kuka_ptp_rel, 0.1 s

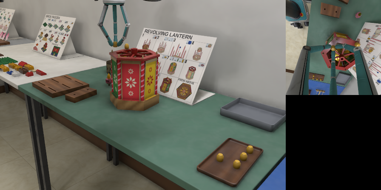R joints 92 66 -77 123 96 -100 92, 494 -302 252, 0 -1 -100, 83 -56 0, 16, tips 0 -16 199, 11 7 199, -12 6 199. Torso joints 330. Base. Camera -459 -789 448, 87 34 -36, 37 -93 1

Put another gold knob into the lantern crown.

PTP_REL {A1 -0.17, A2 -0.62, A3 0.05, A4 -0.76, A5 0.25, A6 -0.01, A7 -0.64}
GRIP(0.7)
